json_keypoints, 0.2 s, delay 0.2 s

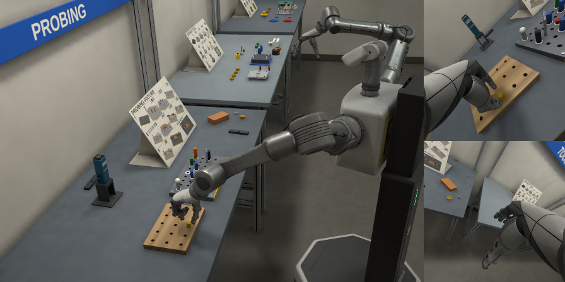R 508 -443 298, 0 0 -100, 100 0 0, 104, tips 9 -10 133, 25 112 135, 7 113 135, -11 113 131. L 421 682 60, 0 1 -100, -99 -12 0, 15, tips 15 -28 134, 16 -73 136, 7 -46 80, -11 -44 72. Base. Camera -357 1549 1000, 53 -70 -48, -81 -58 -5
{"right": {"points": [508.6, -442.6, 417.6, 446.4, -442.7, 297.8, 570.1, -442.6, 297.5], "thumb": [8.8, -9.9, 133.1], "index": [24.9, 112.2, 134.9], "middle": [6.5, 112.7, 135.3], "ring": [-11.4, 113.1, 131.3]}, "left": {"points": [421.4, 681.6, 179.8, 403.8, 680.1, 59.8, 438.8, 684.4, 59.8], "thumb": [14.9, -28.3, 134.1], "index": [16.0, -73.1, 135.8], "middle": [7.1, -46.5, 79.7], "ring": [-10.7, -43.5, 71.6]}, "base": [0.0, 0.0, 0.000]}

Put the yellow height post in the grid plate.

{"right": {"points": [508.3, -442.6, 417.7, 446.3, -442.6, 297.8, 570.0, -442.6, 297.7]}, "left": {"points": [420.8, 681.0, 172.8, 403.2, 679.6, 52.8, 438.0, 683.9, 52.7], "thumb": [14.7, -28.2, 134.1], "index": [16.7, -72.9, 135.7], "middle": [7.0, -46.6, 79.5], "ring": [-10.7, -43.5, 71.7]}, "base": [-0.1, -0.1, 0.000]}
